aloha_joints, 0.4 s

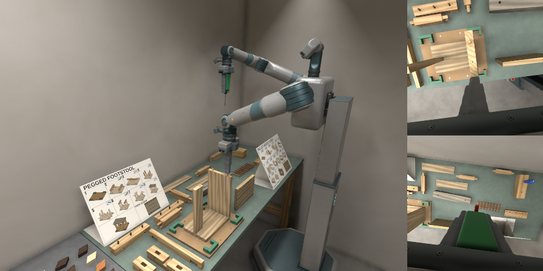R joints 111 -5 -82 69 108 -102 78, 570 141 629, 1 1 -100, -2 -100 -1, 42. L joints 62 111 -88 126 83 -64 17, 262 601 295, 1 1 -100, 1 -100 -1, 0. Torso joints 928. Base. Camera -274 1532 823, 57 -77 -31, -80 -60 1
[1.085, 1.944, -1.542, 2.196, 1.445, -1.121, 0.293, 0.00, 1.946, -0.083, -1.431, 1.199, 1.884, -1.787, 1.367, 0.33, 0.928, 0.000, 0.000, 0.000]

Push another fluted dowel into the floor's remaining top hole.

[1.068, 1.913, -1.592, 2.163, 1.423, -1.064, 0.293, 0.00, 1.948, -0.098, -1.432, 1.171, 1.883, -1.793, 1.353, 0.25, 0.926, 0.000, 0.000, 0.000]
